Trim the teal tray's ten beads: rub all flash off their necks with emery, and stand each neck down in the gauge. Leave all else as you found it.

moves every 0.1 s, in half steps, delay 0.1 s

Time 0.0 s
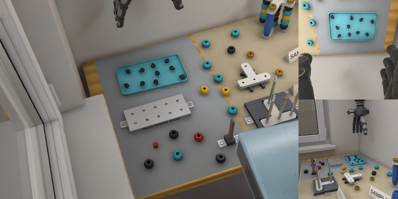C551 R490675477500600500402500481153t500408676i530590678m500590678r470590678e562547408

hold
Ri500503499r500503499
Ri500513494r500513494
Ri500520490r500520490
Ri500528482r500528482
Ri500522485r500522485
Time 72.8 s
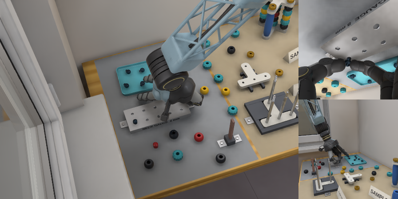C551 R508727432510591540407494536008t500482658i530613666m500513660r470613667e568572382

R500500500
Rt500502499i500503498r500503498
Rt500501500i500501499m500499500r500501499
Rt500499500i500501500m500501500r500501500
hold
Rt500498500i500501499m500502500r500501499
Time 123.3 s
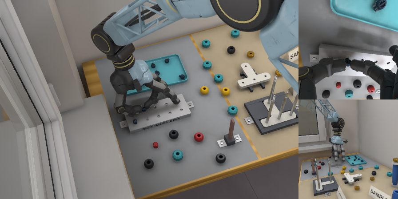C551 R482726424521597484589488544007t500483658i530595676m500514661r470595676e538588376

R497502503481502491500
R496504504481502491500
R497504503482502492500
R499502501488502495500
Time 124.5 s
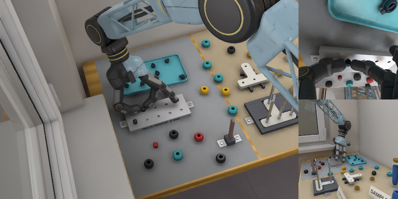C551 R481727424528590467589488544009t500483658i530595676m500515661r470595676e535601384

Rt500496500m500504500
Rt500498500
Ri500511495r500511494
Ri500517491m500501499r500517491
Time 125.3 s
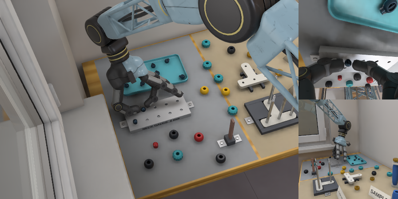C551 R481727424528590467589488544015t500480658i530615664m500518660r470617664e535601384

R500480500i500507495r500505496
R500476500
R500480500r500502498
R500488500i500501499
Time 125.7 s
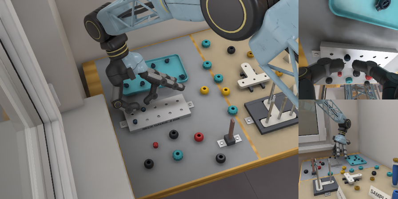C551 R481722425528590467589488544015t500480658i530623659m500518660r470623659e536599383

Ri500502498
Rr500503497
hold
Ri500503497
hold
R503498503
R506496516506500500500
R511494533513500502500
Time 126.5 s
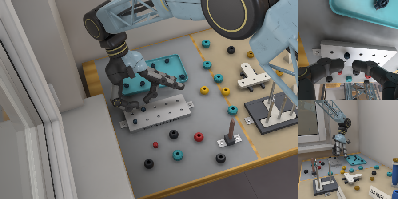C551 R481722425528590467589488544015t500480658i530622659m500518660r470622659e536599383

R520498555518500505500
R527506575525498507500
R532512589532498509500e520478501
R532512595535498509500e518480500
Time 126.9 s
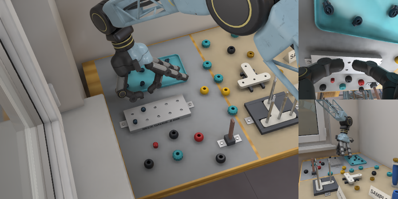C551 R485722436525594479589486543015t500480658i530622659m500518660r470622659e538596382

R532510589534498507500e514482498
R527510578529498506500e507486496
R520508558522498504500
R513504542517498504500
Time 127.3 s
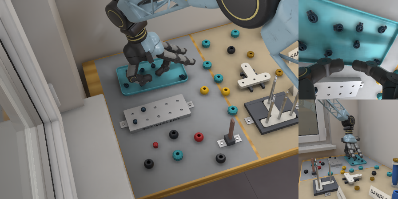C551 R492725457520598503589480540015t500480658i530622659m500518660r470622659e541592383

R506502522
R503500506
hold
hold
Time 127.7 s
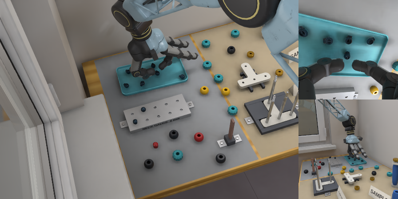C551 R493725461519598508589479540015t500480658i530622659m500518660r470622659e542592382

hold
R500508506500504500500
R499518511500508500500
R498522510
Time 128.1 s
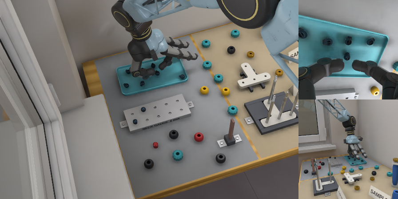C551 R493726462519598508590479538015t500480658i530622659m500518660r470622659e541593383

R498518504
R500508500
hold
hold
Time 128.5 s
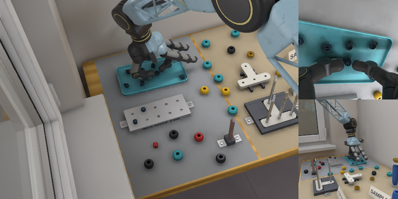C551 R493729463519598508591479536015t500480658i530622659m500518660r470622659e540596384

Rt500502500i500502498m500498500r500502498
Rt500505500m500495500
Rm500495500
Rt500505500m500495500r500503497
Rt500499499m500499499
Rt500501498i500501499m500496497r500501499
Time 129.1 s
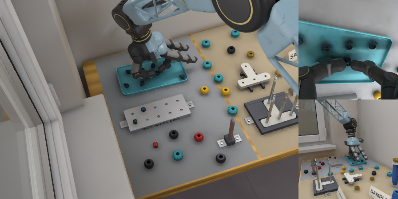C551 R493729463519598508591479536008t500483658i530621660m500514661r470621660e540596384

Ri500499501r500499501
Rt500502499i500498502r500498502
Ri500498502m500497499r500498502
R500490500i500498502
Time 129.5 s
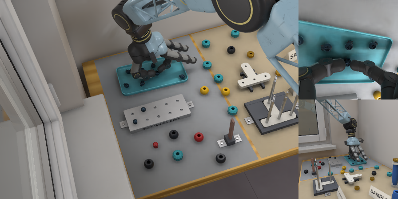C551 R493729463519598508591479536008t500482658i530620662m500514660r470619662e540596384

R500480500i500498502r500498501
R500474500
R500478500
R500488500
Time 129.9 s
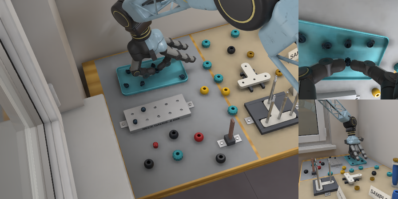C551 R492725463519598508591479536008t500483658i530616664m500514660r470613667e541593383

hold
hold
R508498490494486500500
R512498478489468497500
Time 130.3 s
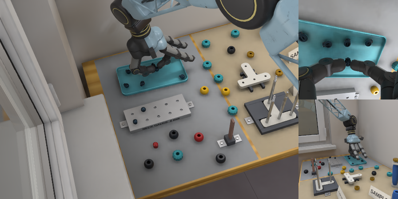C551 R492725462519598508590479538008t500483658i530616665m500514660r470611668e542593383

R519496467482450492500
R518496457478436488500
R524496452477428483500
R527496449477424478500e507488496
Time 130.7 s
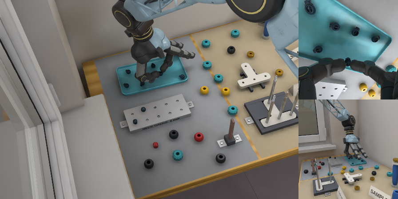C551 R496724456523597504571481567008t500483658i530616665m500514660r470611668e545590384

R525498445482422474500e498486486
R525498445484420471500
R526496442489420470500
R525496445493422468500
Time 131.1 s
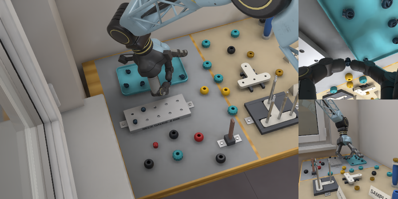C551 R503723443539592510511485598008t500483658i530616665m500514660r470611668e544585378

R525496447500428470500
R522498453503436473500
R517506465504454480500
R511514479503472489500
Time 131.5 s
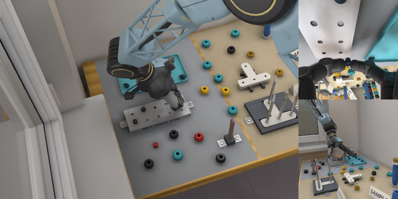C551 R508723433546583532458488590008t500483658i530616665m500514660r470611668e539579367

R506510492502488493500e495500494
R503502497500496497500
hold
hold
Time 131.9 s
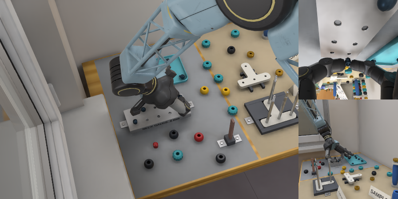C551 R509725432546580537450489586008t500483658i530615665m500514660r470611668e538579367

hold
R499504501499506501500
R499508501497510503500
R499510501496510504500
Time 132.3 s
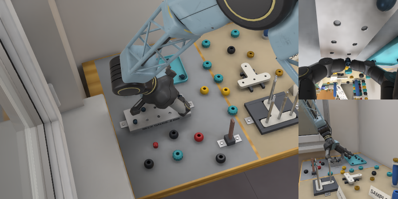C551 R509725432547581535452489587008t500483658i530615665m500514660r470611668e538580368

R499510501496510504500
hold
hold
hold
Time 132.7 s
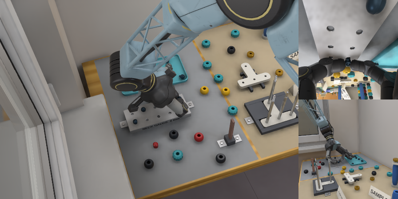C551 R508727432547583531457491590008t500483658i530615665m500514660r470611668e538581370

hold
hold
Rt500501499i500501500m500498499r500503498
Rt500499500m500499500r500501500
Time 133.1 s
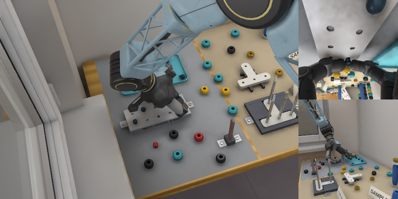C551 R508727432547583531457491590008t500483658i530615665m500514660r470611668e539581370

Rm500501500
Rt500499500i500500501
Rt500498500i500501500m500502500r500498501
Rt500498500i500503498m500504500r500504497
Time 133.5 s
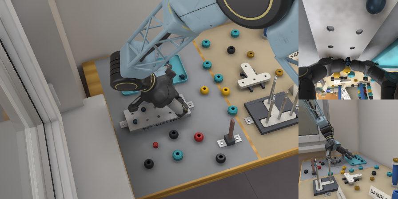C551 R508727432547583531457491590009t500482658i530616664m500514660r470611668e539581370

Ri500505496m500503500r500509493
Ri500507494r500511491
Ri500506495r500509492
Ri500504496r500506495
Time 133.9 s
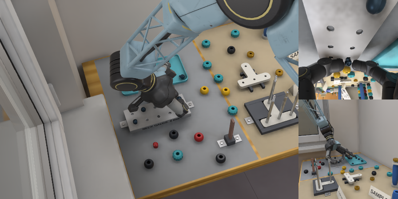C551 R508727432547583531457491590014t500480658i530620661m500517660r470618663e539581369

R500500500497502508500i500503497r500504497
R503498500493502522500
R506498503488504535500
R506496503485504543500e580454520
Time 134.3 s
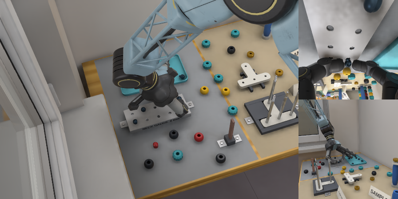C551 R508727432541586529459490590014t500480658i530624658m500517660r470625657e542579371

R504498502483504547500
R506496500486504547500
R506496503488504546500
R504498502489504542500e582480525
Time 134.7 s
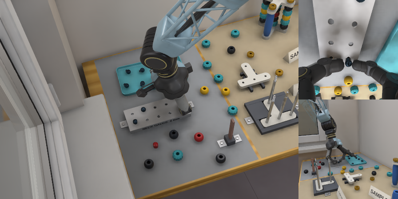C551 R509727432513597519465487593014t500480658i530624657m500517660r470624657e559570375

R504498502489502542500e577486525
R503500500490502539500
R506500503491502535500e583502538
R504500502494502532500
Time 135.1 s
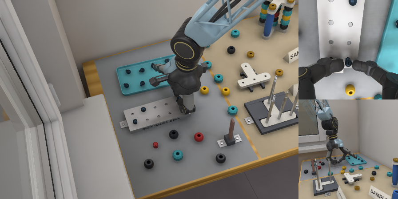C551 R509727432482598511471484594014t500480658i530624657m500517660r470624657e580567383

R501500499494502529500
R504500502494502529500e594524547
R504502502494500529500
R503500500496500528500
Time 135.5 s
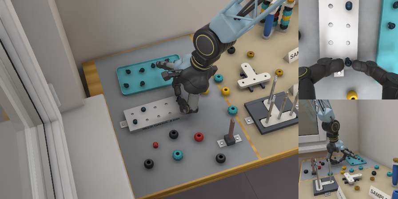C551 R509726432462592508476482595014t500480658i530624657m500517660r470624657e598571391

R504500502496500525500e591538541
hold
hold
hold
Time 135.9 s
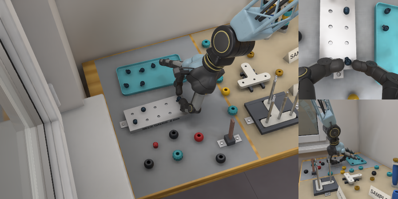C551 R509726432450587506478481596014t500480658i530624657m500517660r470624657e608576396

hold
hold
hold
R500500500493496498500e514512509
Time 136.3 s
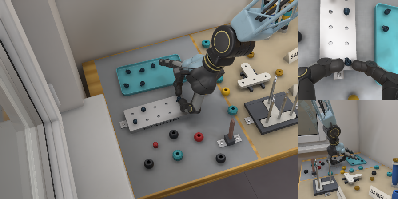C551 R509726432450587506478481596014t500480658i530624657m500517660r470624657e609576396

R499500501489490497500
R500500506486488496500
R499498501486490496500
hold
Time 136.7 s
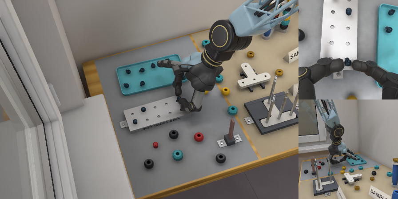C551 R509726432452588496472489595014t500480658i530624657m500517660r470624657e612581400

R500500500497498500500
hold
hold
hold
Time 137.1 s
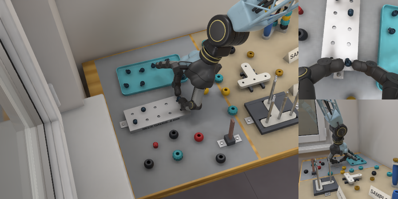C551 R509726432453588493470492595014t500480658i530624657m500517660r470624657e612582400

Rt500502500m500498500
Rt500505500m500495500
Rm500495500
Rt500505500m500495500
Rt500499499m500499499
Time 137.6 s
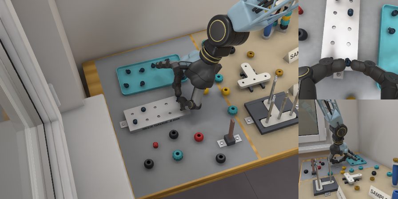C551 R509726432453588493470491595008t500483658i530624657m500514661r470624657e612582400

Rt500501498i500498502m500496497r500499501
Rt500502498i500493506m500494496r500495505
Rr500491507
R500496500i500492506m500495498r500491507
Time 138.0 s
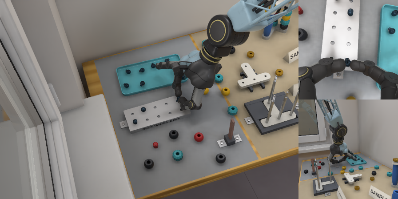C551 R509726432453588493470491595008t500483658i530621660m500514660r470622660e612582400

R500484500i500492506r500492506
R500472500i500492506r500492505
R500478500i500492505r500492505
Ri500492505r500492505
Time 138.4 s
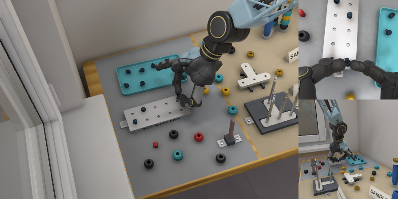C551 R509723432453588493470491595008t500483658i530612667m500513660r470611668e613580399

R500500500i500493504r500492505
Ri500493504r500492504
hold
hold
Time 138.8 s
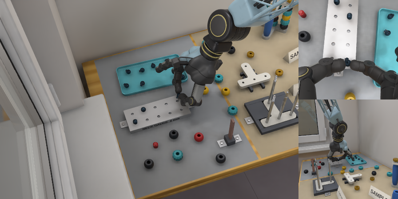C551 R509722432453588493470491595008t500482658i530602673m500513660r470600673e613579398

R508490490500486506500t500504498m500494497r500501500
R516478482498474513500t500507496i500500499m500489494r500502499
R528476477495462518500t500510495i500498501m500485492r500500501e592544525
R531480469492452524500t500510494i500497502r500496502e600564531
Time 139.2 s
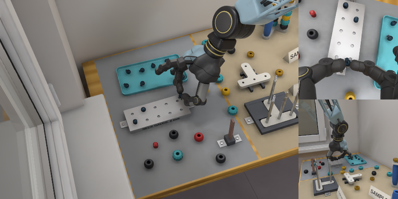C551 R512719429448584484455490589008t500483658i530601673m500513660r470601673e625584401

R533484465489446526500i500496502r500495502e600586536
R539482465484440528500i500495502e590604540
R540480461480434526500r500497501
R540482461476432524500e519590539
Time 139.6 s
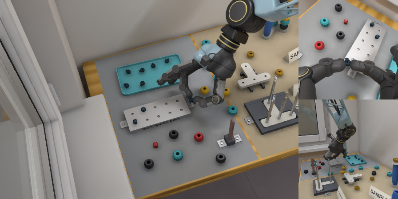C551 R519715421446573458428486568008t500483658i530596675m500513660r470596675e640597406

R540482458475430523500e484576539
R536482457471428521500e450558537
R536480457468428515500e427558539
R533480456467428511500e422568538
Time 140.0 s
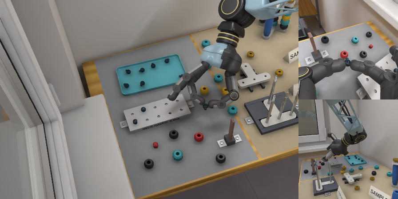C551 R528711412467555423406481527008t500483658i530595676m500513660r470595676e639612414

R535482455467428508500e416570535
R535486455467430505500e415562528
R530496462477450502500e441544518
R527508473487474498500
